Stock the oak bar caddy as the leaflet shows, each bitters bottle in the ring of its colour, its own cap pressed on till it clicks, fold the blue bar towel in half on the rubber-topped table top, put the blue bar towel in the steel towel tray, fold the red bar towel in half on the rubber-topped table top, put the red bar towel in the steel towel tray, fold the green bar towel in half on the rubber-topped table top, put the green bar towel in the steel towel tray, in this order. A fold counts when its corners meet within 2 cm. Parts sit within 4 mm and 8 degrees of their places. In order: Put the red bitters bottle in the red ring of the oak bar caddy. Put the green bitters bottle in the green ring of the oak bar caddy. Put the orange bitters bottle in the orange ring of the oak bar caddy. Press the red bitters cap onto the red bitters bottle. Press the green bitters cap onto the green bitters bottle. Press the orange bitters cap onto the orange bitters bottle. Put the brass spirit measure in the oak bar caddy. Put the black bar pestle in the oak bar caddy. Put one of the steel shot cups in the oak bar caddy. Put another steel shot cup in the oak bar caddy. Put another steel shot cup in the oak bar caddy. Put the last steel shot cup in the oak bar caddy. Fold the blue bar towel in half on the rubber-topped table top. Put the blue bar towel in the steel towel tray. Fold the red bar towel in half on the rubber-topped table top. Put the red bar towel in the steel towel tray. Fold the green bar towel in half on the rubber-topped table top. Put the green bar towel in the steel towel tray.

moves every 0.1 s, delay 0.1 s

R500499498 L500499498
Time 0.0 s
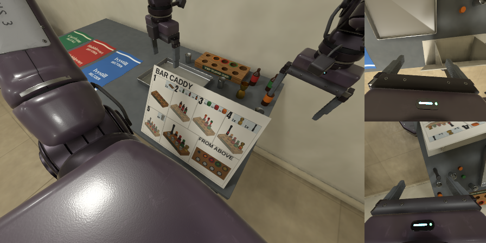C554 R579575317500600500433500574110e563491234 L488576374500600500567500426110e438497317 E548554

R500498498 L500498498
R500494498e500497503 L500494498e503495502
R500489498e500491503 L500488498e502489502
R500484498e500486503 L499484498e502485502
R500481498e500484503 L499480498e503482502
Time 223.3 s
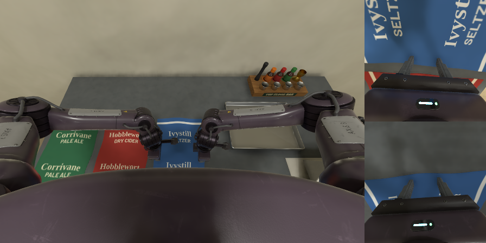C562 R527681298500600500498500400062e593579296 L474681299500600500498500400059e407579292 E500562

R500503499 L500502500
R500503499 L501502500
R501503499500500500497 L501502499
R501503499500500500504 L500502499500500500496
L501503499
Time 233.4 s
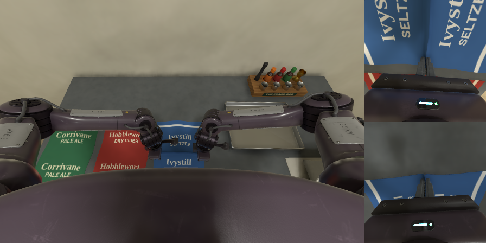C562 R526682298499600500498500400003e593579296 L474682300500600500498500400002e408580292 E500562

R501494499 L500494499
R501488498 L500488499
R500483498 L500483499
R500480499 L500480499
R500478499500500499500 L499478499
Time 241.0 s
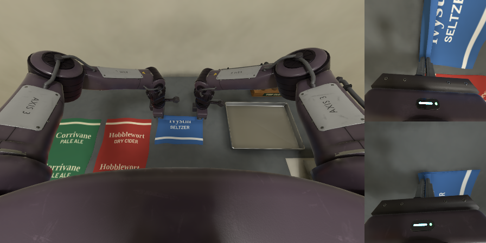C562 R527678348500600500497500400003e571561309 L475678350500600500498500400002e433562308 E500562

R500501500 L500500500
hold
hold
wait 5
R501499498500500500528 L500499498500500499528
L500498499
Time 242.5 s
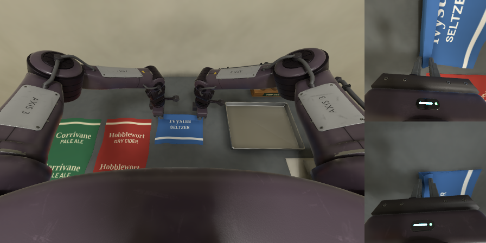C562 R528677349500600500497500400024e571560309 L475676351501600500498500400026e432561308 E500562

R501481500 L500481500500500501503
R501482501 L500482500
R500485500500500500503 L500485500500500500500
R500489500 L500489500
R500494500 L500493499
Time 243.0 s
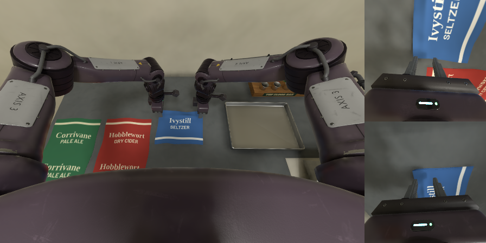C562 R527668350500600500498500400040e573555309 L475668351500600500498500400039e430556309 E500562

R500497499
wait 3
L500499499
L500499499500500500503
R501501499 L500500500
R500502501501500500506 L500502501500500500506
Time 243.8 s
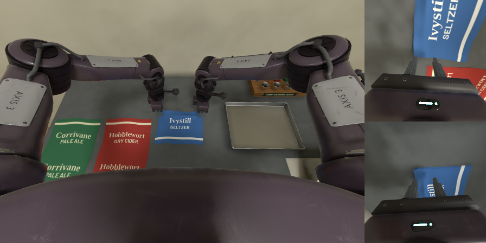C562 R527666350500600500497500400040e574554309 L475666351500600500498500400039e429555309 E500562

R500505503 L500505503
R500508504500500500513 L501507505501500500513
R499511506 L502511507501501500500
R498513507500501500507 L501514508500501500503
R499515506 L501515507
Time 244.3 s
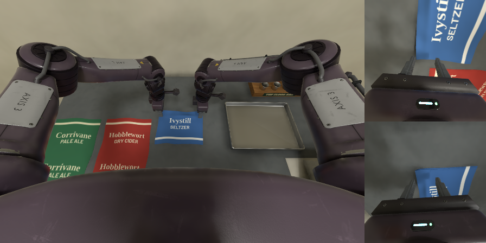C562 R527670353500600500498500400053e571557309 L476670354500600500497500400052e433558309 E500562

R499515504501500500500 L501515505
R500513502 L501513502
R501510500 L500510500
R501506499 L500506499
R500503499 L500504498
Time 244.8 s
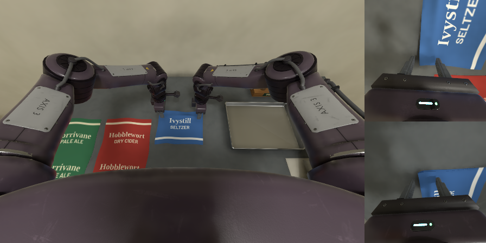C562 R527678355500600500497500400055e566563309 L476678357500600500497500400055e439564309 E500562

hold
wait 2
L499499499
hold
R501499498
hold
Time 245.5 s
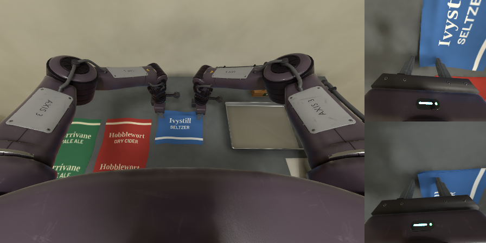C562 R527679355500600501497501400055e566564309 L476679357500600500497500400055e439565309 E500562

hold
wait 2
R500500499 L500501499
R500502499 L500502499
R501503498 L500502498
R501502498 L500502498
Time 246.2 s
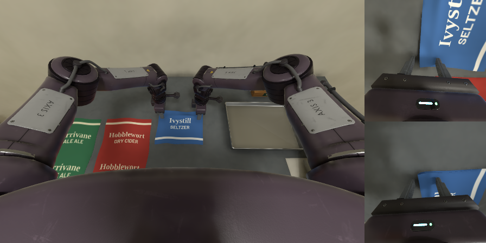C562 R527680355500600500497500400055e565564309 L476680357500600500497500400055e439566309 E500562

R500501498 L500502498
R500502498500500500495 L501502498500501500495
R500502497 L500502497
R500501496500500500490 L500501496500500500490
R500500496 L499500495
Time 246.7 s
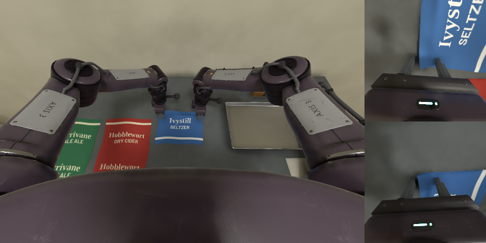C562 R527681354500600500497500400046e565566308 L476682357500600500496500400055e440567308 E500562

R500500496500500500495 L500500495500500500485
R500500495 L500500496
R500501496500500500495 L500500497501500500495
R500501496 L500501496
R501501496500500500495 L500501496500500500495
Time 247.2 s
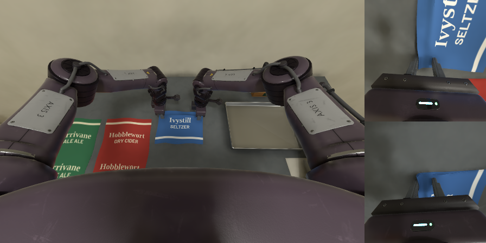C562 R527682353500600500497500400035e566566309 L476682356500600500496500400035e439566309 E500562

R501502496 L500502495
R501501496501500500495 L500502496500500500495
R501501495 L500502495
R501502496500500500495 L500502495500500500495
R500502495 L500502494
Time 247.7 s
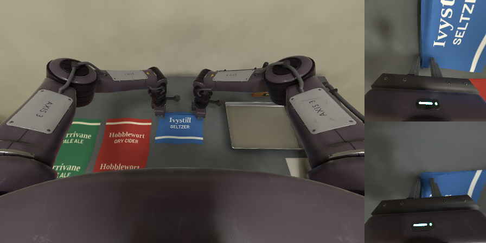C562 R527682352500600501497501400022e567565309 L476682354500600500496500400022e438566309 E500562

R500502494500500500494 L499502494500500500493
R500502493 L499502493
R501502492499500500493 L499503492500500500494
R501502492 L499503493
R501503493499500500495 L498502492499500500494
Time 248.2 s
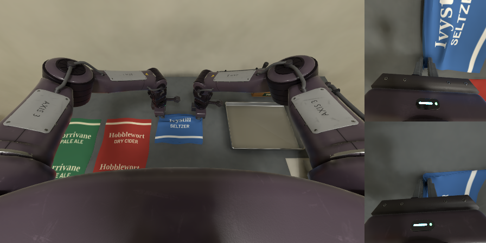C562 R527681351500600501497501400011e568565308 L476682353500600501496501400012e436566308 E500562

R501503493499500500495 L498502492499500500494
R502502493 L497503494
R502503494
hold
hold
hold
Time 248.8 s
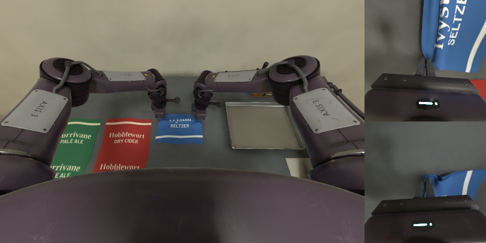C562 R526681350499600501496501400004e569565308 L477682352501600501496501400003e435566308 E500562

hold
R502502495499500499500 L496502495498499501500
hold
R502502496499500499500
hold
R502501496 L497501496
R502499496 L497499496500500501500
R502496496 L497496496
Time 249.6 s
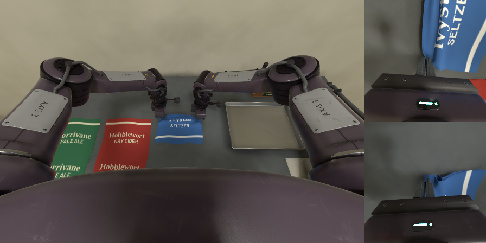C562 R526681349500600500496500400004e569565308 L476681352501600500497500400003e435566308 E500562

R502492497 L497492497
R502488496 L498487497499500501500
R502486495 L499485495
R502483493 L499483492
R502481490 L499481489
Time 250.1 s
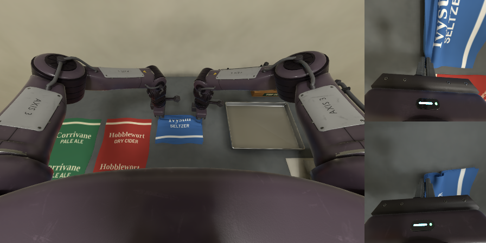C562 R527677348500600500496500400004e572562308 L476677350500600499497499400003e433563308 E500562

R501479488 L499478487
R501478487 L499477486
R502478486 L498477486
R501478485499500499500 L499478485
R501478485e506486499 L499479484e491486498
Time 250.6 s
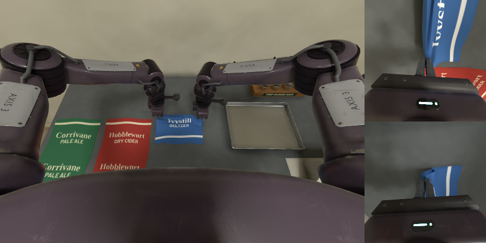C562 R527666342500600500496500400004e579555308 L476665344500600499497499400003e425556308 E500562

R502479485e508486498 L499479483
R502480483e508487498 L499480481
R502480482500499500500 L499481480500499501500
R502481482 L499481480
R502482481500499499500 L499483480500499500500
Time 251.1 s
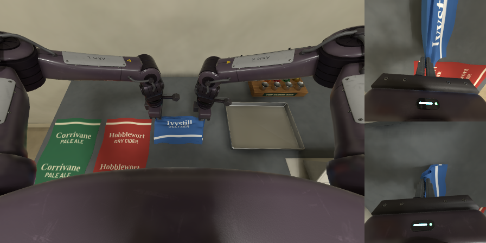C562 R527655333500600500497500400004e585547306 L476654335500600500497500400003e419549306 E500562

R501481481 L499483480499499500500
R502481481500499499500 L498482479499499501500
R502482481 L499482479
R502482481499499500500 L499482479500499501500
R502481481 L499482480
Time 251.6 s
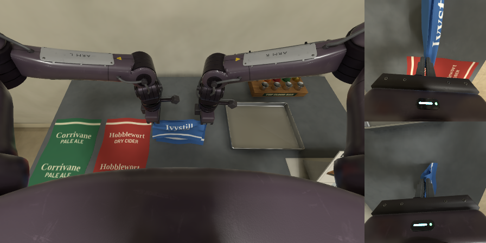C562 R527645324501600500499500400004e590543304 L476645324500600499499499400003e413545303 E500562

R502480482500499499500 L499481481500499500500e495489496
R502480482 L499481481e496483496
R501480483e503487496 L499480482e499480497
R501481485e501482496 L499480484499500501500e501482498
R502482487e499479496 L499481486e501481497
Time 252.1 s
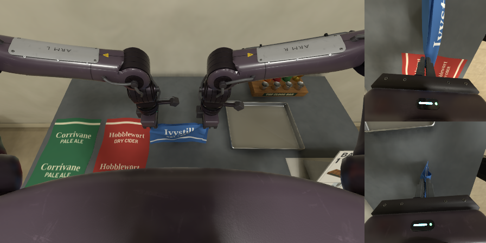C562 R527634314500600500500500400004e594536302 L476634315500600500500500400003e410537301 E500562

R502484489e500484496 L499484488e502482497
R501486490e501490497 L498486490e500485496
R501489492e501490497 L498489491
R501491494e499490498 L499491493
R501494496e499489498 L499494495
